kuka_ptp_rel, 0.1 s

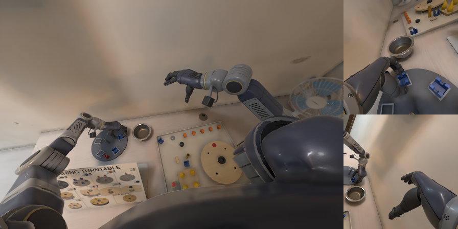R joints 79 63 -75 129 74 -56 3, 432 -149 421, 32 27 -91, 70 58 42, 96, tips 15 -12 123, 21 106 124, 4 106 125, -13 107 122, -28 104 102. L joints 30 55 -86 23 111 -73 -95, 501 226 39, -25 -3 -97, -18 98 1, 44, tips 15 -17 125, 24 -76 126, 6 -76 125, -10 -40 65, -22 -40 58. Torso joints 688. Base. Head -17 57. Camera 100 -21 786, 52 -16 -84, -30 -95 0

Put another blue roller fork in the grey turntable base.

L: PTP_REL {A1 0.67, A2 0.04, A3 -0.21, A4 0.98, A5 -0.27, A6 0.02, A7 0.47}
L: GRIP(44.4)
L: SET_little({little_x 0.9, little_y 0.3, little_z 1.5})
